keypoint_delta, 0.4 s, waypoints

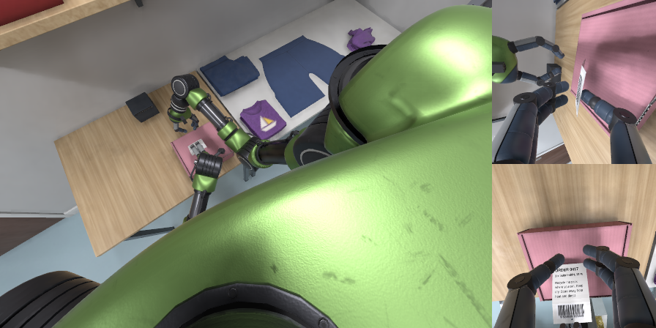R -271 693 408, 1 100 1, 83 -1 55, 27, tips 0 -23 146, 12 22 147, -12 21 147. L -213 678 291, -52 49 70, 31 87 -38, 16, tips 0 17 145, 12 -16 146, -12 -16 146. Base. Camera 1629, 0 95 31, 100 0 0

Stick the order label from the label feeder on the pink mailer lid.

R500500500504500502496500497t500500500i500500500m500501500 L497509524502501502500492504t500500501i500500500m500500500 B500500500
